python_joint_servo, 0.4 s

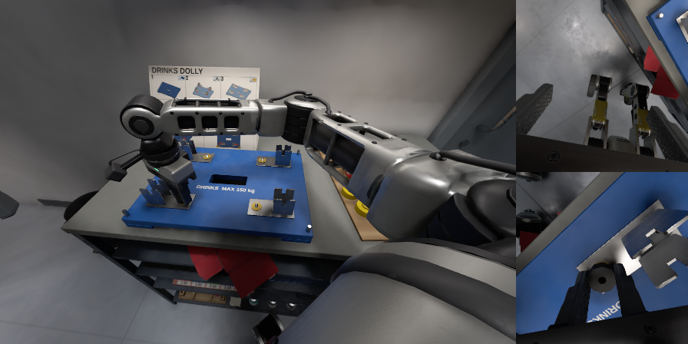R joints 84 20 -82 91 84 -96 -43, 453 -45 922, 0 0 -100, 92 39 0, 29. L joints 120 48 -89 112 118 -104 68, 359 179 1108, 0 0 -100, 0 -100 0, 110. Torso joints 378. Base. Head -34 42. Camera 109 -47 1258, 62 -42 -67, -56 -83 0
right.servo_j([1.458, 0.356, -1.429, 1.580, 1.469, -1.673, -0.758])
right.gripper.move(0.029)
left.servo_j([2.093, 0.833, -1.550, 1.948, 2.058, -1.809, 1.179])
left.gripper.move(0.110)
torso.move(0.378)
base.move(0.000, 0.000, 0.000)
head.move(-0.593, 0.731)

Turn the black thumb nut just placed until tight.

right.servo_j([1.429, 0.358, -1.390, 1.585, 1.440, -1.698, 0.127])
right.gripper.move(0.000)
left.servo_j([2.094, 0.831, -1.550, 1.947, 2.059, -1.810, 1.179])
